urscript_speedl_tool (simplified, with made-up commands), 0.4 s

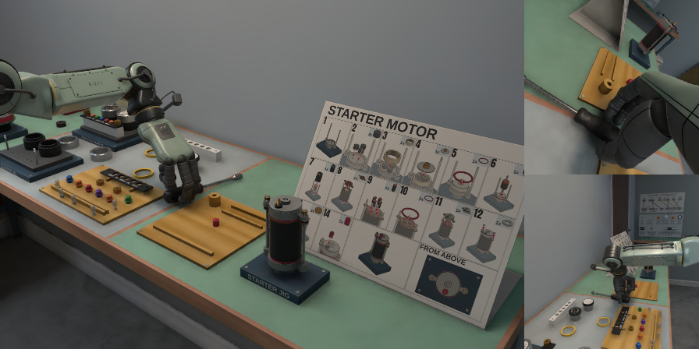R -193 555 1104, 0 100 0, 64 0 -77, 40, tips 20 27 149, 31 85 150, 8 86 150, -14 49 80. Base. Camera 580, 0 42 91, 100 1 0

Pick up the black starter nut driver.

speedl(in_tool([0.000, 0.000, 0.009, 0.00, 0.00, 0.00]), a=5)
rq_move(171)
set_thumb([0.000, 0.007, -0.001])
set_index([-0.002, -0.005, -0.001])
set_middle([-0.001, -0.006, 0.000])
set_ring([0.000, 0.000, 0.000])
set_base([0.000, 0.000, 0.000])
